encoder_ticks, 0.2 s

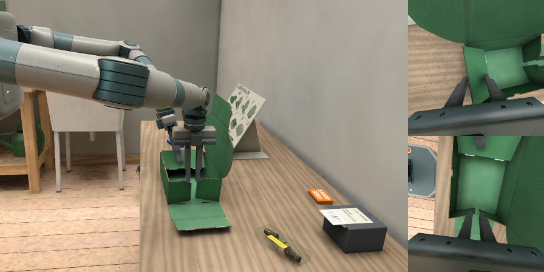R joints 85 29 -101 86 86 -76 -32, 665 -154 84, 1 1 -100, 100 0 1, 19. L joints 84 27 -105 100 -112 61 -100, 648 62 71, 26 -17 -95, -3 -98 17, 51. Torso joints 747. Base. Camera 483 -1150 542, 20 93 -30, 98 -19 5
3018,2374,900,3025,3032,1184,1681,19,3006,2361,859,3191,769,2740,911,51,747,0,0,2048

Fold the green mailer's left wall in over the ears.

3010,2372,895,3016,3029,1187,1677,20,3001,2335,819,3245,606,2811,1051,40,747,0,0,2048
